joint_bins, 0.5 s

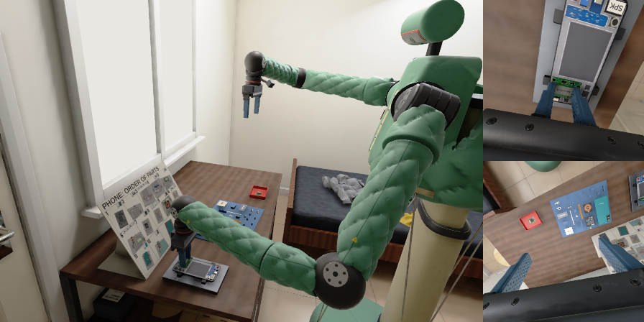R joints 93 22 -82 106 -85 98 -95, 681 81 504, 0 0 -100, 0 100 0, 110. L joints 18 48 -23 91 50 -91 24, 714 538 44, 0 0 -100, -15 99 0, 27. Torso joints 826. Camera 262 1160 720, 36 -86 -36, -91 -41 6

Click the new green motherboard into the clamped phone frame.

128 127 128 127 128 128 128 255 128 126 127 124 126 131 126 25 128
